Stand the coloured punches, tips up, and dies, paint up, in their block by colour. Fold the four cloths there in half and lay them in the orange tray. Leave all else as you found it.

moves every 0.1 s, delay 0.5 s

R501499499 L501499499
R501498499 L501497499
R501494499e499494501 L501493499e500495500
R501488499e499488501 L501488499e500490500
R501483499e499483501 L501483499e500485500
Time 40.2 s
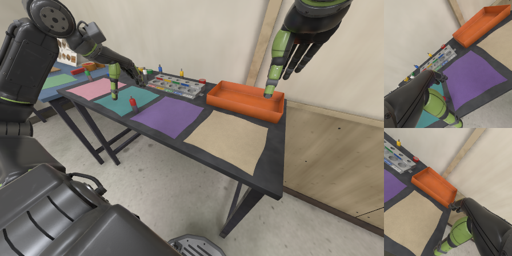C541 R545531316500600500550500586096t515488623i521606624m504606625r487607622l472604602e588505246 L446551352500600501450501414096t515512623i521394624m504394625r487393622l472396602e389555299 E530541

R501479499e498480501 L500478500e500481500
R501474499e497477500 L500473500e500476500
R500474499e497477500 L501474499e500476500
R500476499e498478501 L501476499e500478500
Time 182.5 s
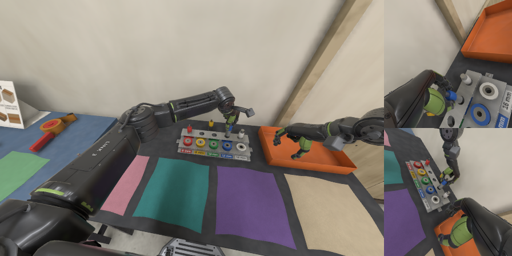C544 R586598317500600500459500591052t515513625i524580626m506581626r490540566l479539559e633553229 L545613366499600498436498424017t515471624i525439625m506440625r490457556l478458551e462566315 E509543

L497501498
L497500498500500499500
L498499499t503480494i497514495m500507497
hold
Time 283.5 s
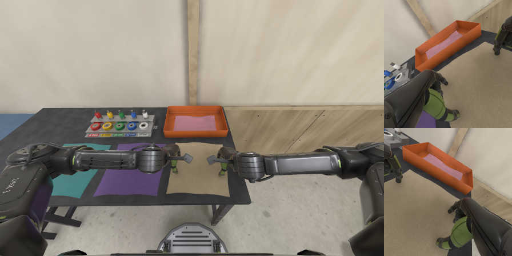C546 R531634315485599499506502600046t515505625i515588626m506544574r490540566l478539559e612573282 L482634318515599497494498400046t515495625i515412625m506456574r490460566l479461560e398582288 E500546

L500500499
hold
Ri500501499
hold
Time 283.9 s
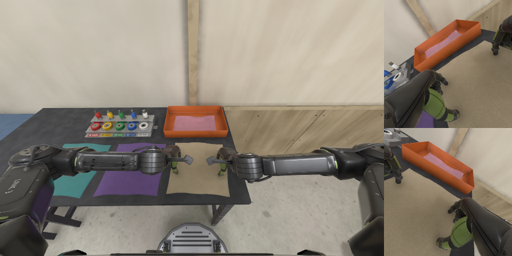C546 R531636316485599500506501600046t515505625i515588626m506544574r490540566l478539559e612574282 L482636318515599498494498400046t515495625i515412625m506456574r490460566l479461560e398583288 E500546

Ri500502499
hold
R500500499501500500500 L500500500
L500501500
Ri500500501
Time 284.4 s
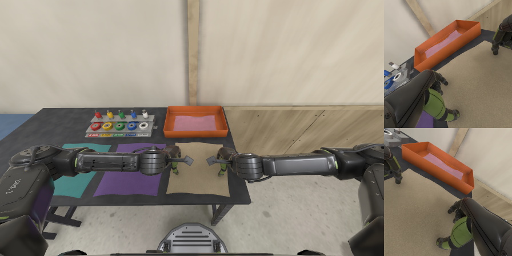C546 R531636316485599500506501600046t515505625i515588625m506544574r490540566l478539559e612574282 L482636318515599498494499400046t515495625i515412625m506456574r490460566l479461560e398584288 E500546

hold
hold
Ri500499500
Rt500504500i500496500 Lt500496500i500505500
hold
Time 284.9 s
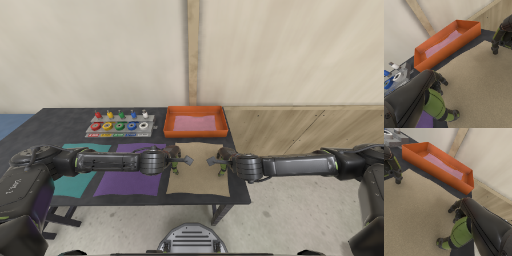C546 R531636316485599501506500600047t515505625i515589625m506544574r490540566l478539559e612574282 L482636319515599498494499400046t515495625i515412625m506456574r490460566l479461560e398584288 E500546

Ri500495500
Rt500504500 Lt500496500i500505500
Ri500495500 Lt500496500i500505500
Ri500495500 Lt500501500i500505500
Rt499504500i500495500 Li500505500
Ri500495500 Li500505500
Ri500495500 Li500505500
Rt500504500i500495500 Li500505500
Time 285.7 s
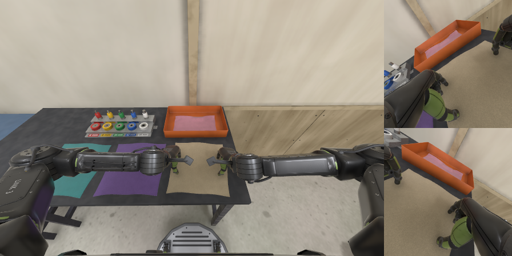C546 R531636316485599501506500600042t515508624i515586625m506544574r490540566l478539559e612574282 L482636319515599498494499400043t515494624i515415625m506456574r490460566l479461560e398584288 E500546

Rt500504500i500499500 Li500505500
Rt500504500 Li500505500
Rt500504500 Li501505500
Li501505500
Rt500499500 Li500506500
Rt500504500i501495500r500500499
Rt500508500i501491500m500500497r500500497l501500498 Li500506500
Rt500511499i501489499 Li500507500
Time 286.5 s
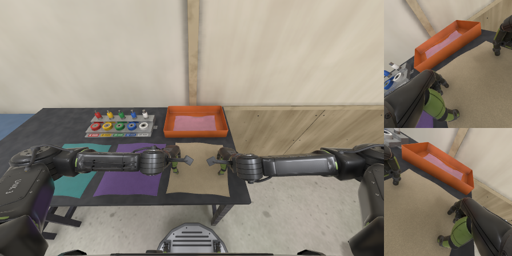C546 R531636316485599501506500600038t515511624i515584625m506544574r490540566l478539559e612574282 L482636319515599499494500400040t515494625i515422626m506456574r490460566l479461560e398584288 E500546

Ri501489499m500500497r500500497l501501497
Rt500511499i500490499m500500497r500500497 Li500505500
Rt500510499i500492499m500500497r500500497l500500498 L499501497499500500500t500495500i501508499
Rt500510499i500493499m500500497r500500497l500500498 Lt500490500i501512498m500500497r500500497l500500498
Rt501510499i501494500m500500497r500500497l500500498 Lt500496500i500509499m500500501r499500500l501500500
Rt500508499i500495500m500500497l500501498 Lt500495500i500506500m500500501r500500501
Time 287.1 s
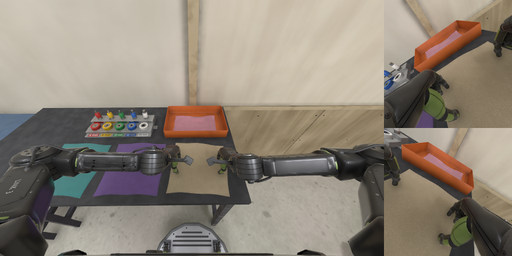C546 R531636316485599501506500600027t515517624i516574625m506544571r490540563l479540557e612574282 L482636319515599499494500400040t515495624i515424626m506456574r490460566l479461560e398584288 E500546

Rt500508499i500496500m500500497r500501497l500501498 Lt500495500i500504500l500500501
Ri500496499m500500497l500501498 Li500505500
Rt500506499i500495499m500501498l500501498 Lt500495500i500506500
Rt500507499r499501499 Lt500494500
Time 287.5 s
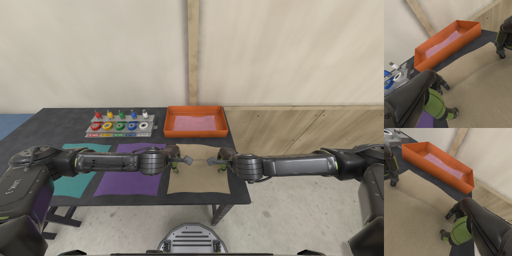C546 R531636316485599500506501600016t515524624i516566624m506544567r490540560l479540554e612574282 L482636319515599498494499400030t515489625i515432625m506456572r490460564l479461559e398584288 E500546

Ri500497500m500501499 Lt500494500i501508500
Rt500502500i500500501r499502499 Lt500494500i501503499
Rt500498501i500502501m500500501r500501501l500499501 Lt500494500
Rt500499501i500501501m500500503r500500502l501499502 Lt500494500
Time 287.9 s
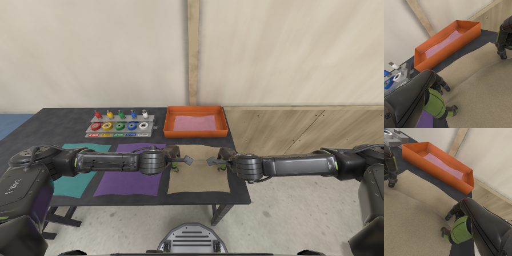C546 R531636316485599501506500600008t516530623i516561623m506544564r491541557l478542552e612574282 L482636319515599499494500400025t515485625i515434626m506456574r490460566l479461560e398584288 E500546

Rm500499504r500499503 L500501498t500494499i500502499
Rt500501500i500499500l501499502 Lt500493500
Rm500500502
Ri500499500r500500501 Lt500495500
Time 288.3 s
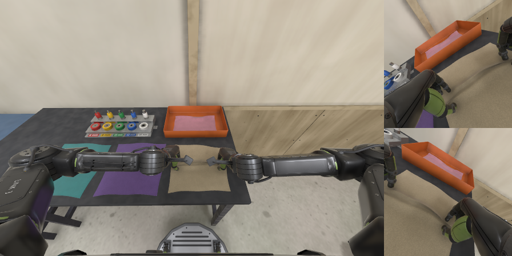C546 R531636316485599501506500600003t516534623i516559624m507545563r490542556l478542551e612574282 L482636319515599499494500400017t515478625i516435626m506456574r490460566l479461560e398584288 E500546

Rm500500501l500500501 Lt500496499i500504499
Lt500491498i501508498m500500498r500500498l500500498
Rt500502500i500498500 Lt500489497i501511497m500500497r500500497l501500497
Rt500503499i500497499 Lm500500497
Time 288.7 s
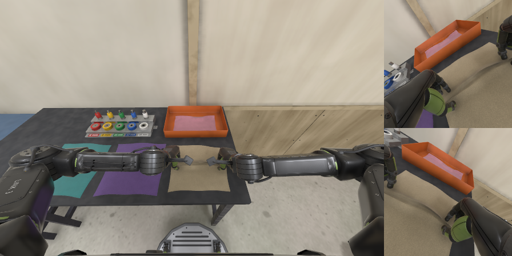C546 R531636316485599501506500600003t516534623i516560624m507544567r490541559l479540554e612574282 L482636318515599498494499400012t515474625i516436625m506456574r490460566l479461560e398584288 E500546

Rt500504499i500496499m500501499r500500499l500500499 Lm500500497r500500497l501499497
Rt500505499i501495499m500501498r500501498l500501498 Lt500497499m500500497r500500497
Rt500501500i500499500 Li500503499m500500497l500500498
Rm499500500l501500500 Lt500497499m500500497r500500497l500500498
Rt500502500i500497499m500500501 Lm500500497l500500498
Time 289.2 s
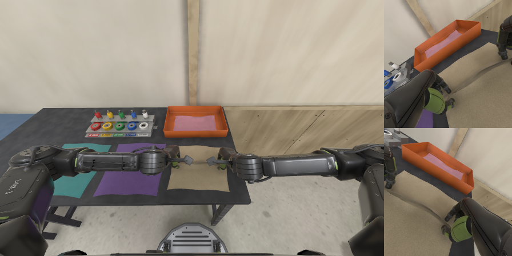C546 R531636316485599501506500600002t516534623i516559625m507544567r490541560l478540555e612574282 L482636319515599498494499400000t515464623i517445623m506456572r490460564l479461557e398584288 E500546

Rt500504499i501496499 Lt500496499m500500497r500500497l500499498
Rt500505499i501495499m500500499l500500499 Lm500500497r499499498l500499498
Rt500506498i501494498m500500498r500500499l500501498 Lm500500497
Rt501507498i501493498m500500497r500501498 Lr500499499l500499499
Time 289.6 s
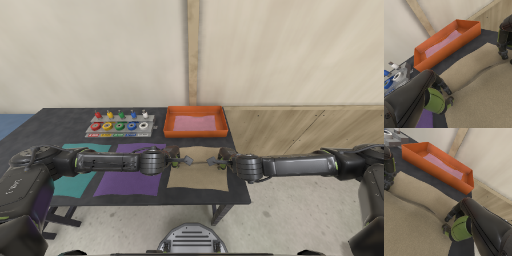C546 R531636316485599501506500600000t516536623i516558625m506545565r490542558l478541553e612574282 L482636318515599498494499400000t515464622i517446623m506456568r491460560l479461554e398584288 E500546

Li501503499m500499498r500499499l500499499
Rt500506499
Ri501493498 Lr500499499
Lr500499499
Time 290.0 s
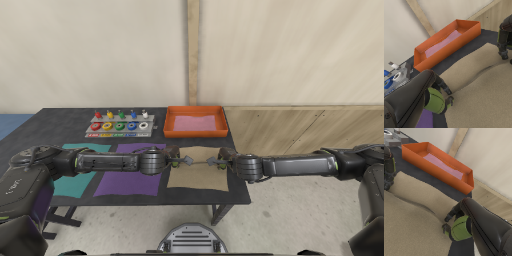C546 R531636316485599501506500600000t516537623i516557625m506544565r490542558l478541552e612574282 L482636318515599498494499400000t515463622i517446623m506456565r490459558l479459552e398584288 E500546

Rt500506498m500501499
Rt500507498i501492497 L500500499499500500500r499499499
hold
hold
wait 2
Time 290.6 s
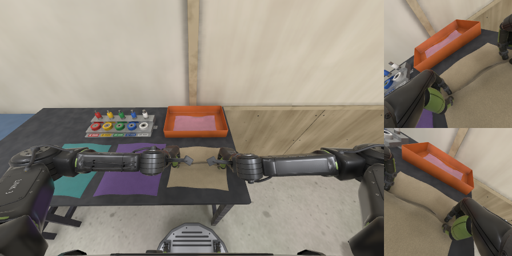C546 R531636316485599501506500600000t516538623i516556625m507545563r490543557l478542551e612574282 L482636319515599498494499400000t515463622i517446623m506455563r490458556l478458551e398584288 E500546

hold
hold
hold
hold
Rr500500499
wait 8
R500497499 L499495500
R500491499 L499490500
R500485499i501493498 L500484499501500500500
R499480499t500502499i500497499 L500480498502500500500
R500478499t500499500i500499500m500499502r500500501l500500501 L500478499e499487505
R500478499m500499503r500499502l500499502 L499479499
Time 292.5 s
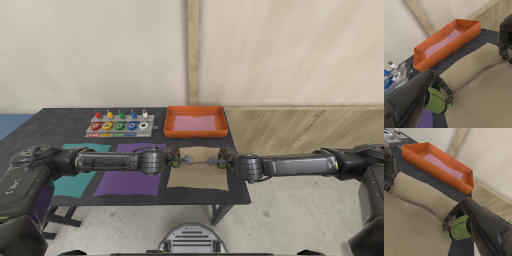C546 R531636316485599501506500600000t515538623i516556624m507545562r490543556l478542551e612574282 L482636318515599497494498400000t515463622i517446623m506455563r490457556l478458551e398583288 E500546

R500479499t500501500m500499504r500499503 L499479499
R499478499l501499502e500485503 L500479499
R499478499m500500502r500499502 L500479499
R500478499 L500478499
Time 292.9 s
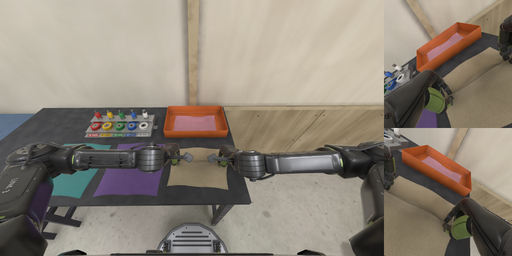C546 R531629316485599501506500600000t515539623i516555624m507545562r490543556l478542551e613570282 L482630318515599499494500400000t515463622i517446623m506455563r490457556l478458551e397580289 E500546

R500479499m500500501l500500501 L499479499
R500479499i500498500 L499479500
R499479501 L499479500
R499479502 L500479501
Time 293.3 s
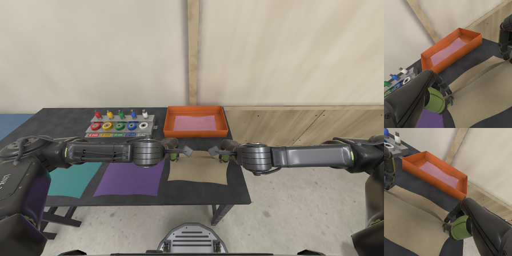C546 R531620315485599501506500600000t515539623i516555624m507544566r490542559l479540554e613564283 L482621318515599499494500400000t515463622i517446623m506455563r490457556l478458551e397575291 E500546

R499480504t500502500 L499480502501500500500e501485503
R499481506501499500500i500498499 L498481504e501485502
R498481508502498500500 L498481506502499500500
R497482510502498500500t500503499i500497499 L498481507502498500500
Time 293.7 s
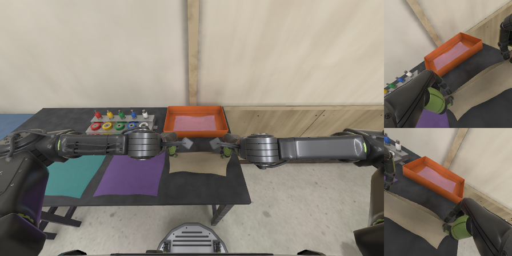C546 R531611316485599501506500600000t515539623i516555625m507544567r490541560l478540554e613560283 L482612318515599499494500400000t515463622i517446623m506455563r490457556l478458551e397570292 E500546

R497482511503498500500 L497481508502498500500
R498482510 L497481509502498500500
R498482510502499500500 L497482508502498500500
R497482510502498500500 L498482508502498500500
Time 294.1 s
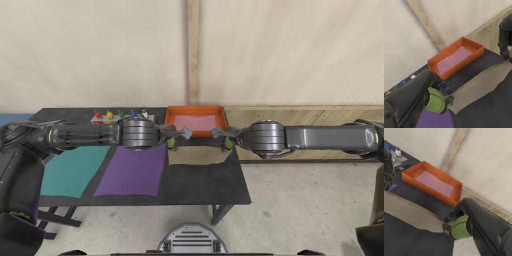C546 R531603318485599501505499600000t515539624i516555625m507544567r490541560l478540555e613555284 L482603320515599500494501400000t515463622i517446623m506455563r490457556l478458551e397565293 E500546

R497482510502498500500 L498481508502499500500
R498482510503499500500 L498481508503499500500
R498486507502499500500 L498486506
R499490505501499500500 L498490503501499500500
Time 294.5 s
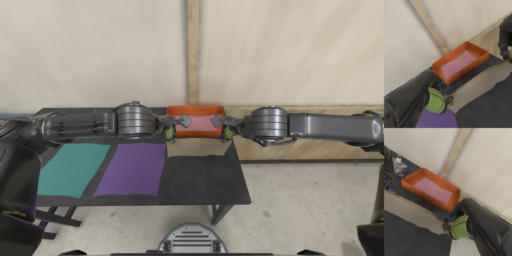C546 R530595323485599504503496600000t515539624i516554625m507544567r490541560l478540555e612552284 L481595324515599503497504400000t515463622i517446623m506455563r490457556l478458551e398561293 E500546

L499494501501499500500
hold
hold
hold
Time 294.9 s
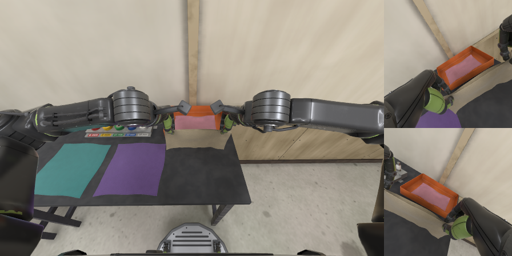C546 R529588328485599507500493600000t515539624i516554625m507544567r490541560l478540555e611549285 L480588328515599507500507400000t515463622i517446623m506455563r490457556l478458551e398558294 E500546

hold
hold
L499500499
hold
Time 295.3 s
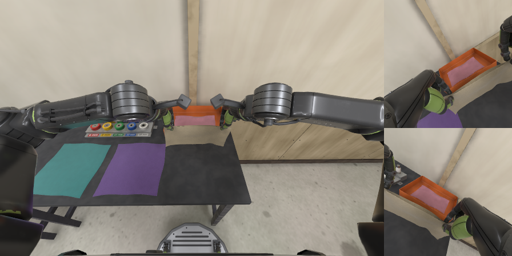C546 R528587329484599507499493600000t515539624i516554625m507544567r490541560l478540555e611549285 L480586329515599508500508400000t515463622i517446623m506455563r490457556l478458551e398557294 E500546

hold
L500499499
hold
hold
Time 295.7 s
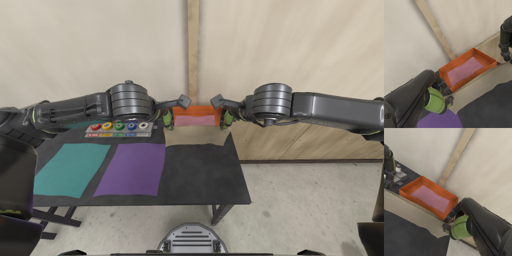C546 R528587329484599507499493600000t515539624i516554625m507544567r490541560l478540555e611549285 L480586329515599508500508400000t515463622i517446623m506455563r490457556l478458551e398557294 E500546

hold
R499498504501500499500 L500499504
R499498511 L500498510501500500500
R500498517502500500500 L500498516502500500500
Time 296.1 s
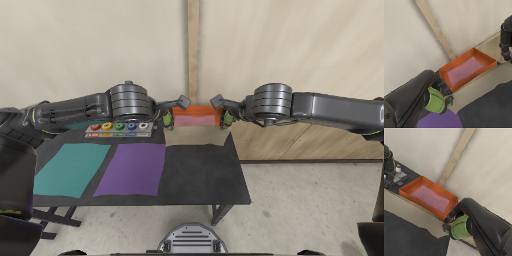C546 R528587329484599507499493600000t515539624i516554625m507544567r490541560l478540555e611549285 L480587329515599508500508400000t515463622i517446623m506455563r490457556l478458551e398557294 E500546

R500498520 L500499520502500500500
R500498521502500500500e496499504 L500499522502500500500
R499498522503500500500e494498505 L500498522503500500500
R499497522503500500500 L500498521
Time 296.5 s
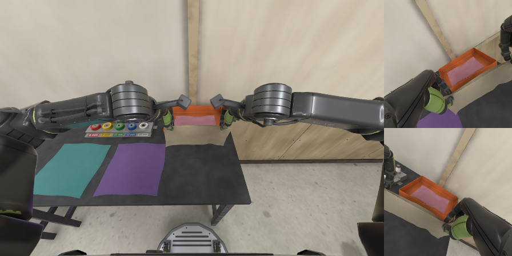C546 R528587330485599508499492600000t515539624i516554625m507544567r490541560l478540555e610549286 L480586331515599508500508400000t515463622i517446623m506455563r490457556l478458551e398557294 E500546

R499498521503500500500 L500498521502500500500
R500498521 L501498521503500499500e505499503
R500499522502500500500 L500500521e503499502
R500500522 L500501521
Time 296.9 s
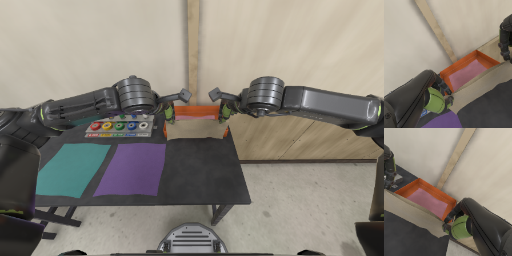C546 R528587339485598510499490599000t515539624i516554625m507544567r490541560l478540555e609549287 L480587340515598511500511401000t515463622i517446623m506455563r490457556l478458551e400558295 E500546

R500501522 L500501522501500500500
R500503522 L500502522
R499504521 L500503521
R499505518 L500506518
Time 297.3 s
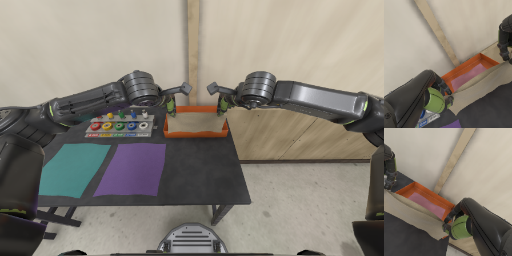C546 R528586351485598513499486599000t515539624i516554625m507544567r490541560l478540555e606550290 L480586351515598514500514401000t515463622i517446623m506455563r490457556l478458551e401558296 E500546

R500507515501500500500 L500508515
R500511512 L500511511
R500514508 L500514508
R500517504 L500517504
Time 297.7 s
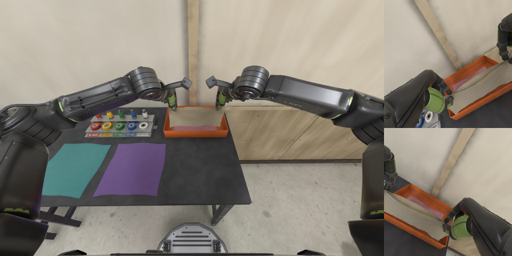C546 R528587360485598514499486599000t515539624i516554625m507544567r490541560l478540555e603551292 L480587359515598514500514401000t515463622i517446623m506455563r490457556l478458551e404559298 E500546

R500520501 L500520501
R499522499 L500521499e500509499
R499521499 L500521499e500507499
R500517499 L500516499e500507499
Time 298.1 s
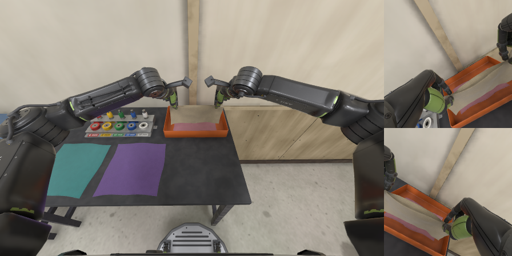C546 R528592366485598514499486599000t515539624i516554625m507544567r490541560l478540555e601553294 L480592366515598514500515401000t515463622i517446623m506455563r490457556l478458551e406562298 E500546

R500511499 L500512499
R500505499
R500500499
hold
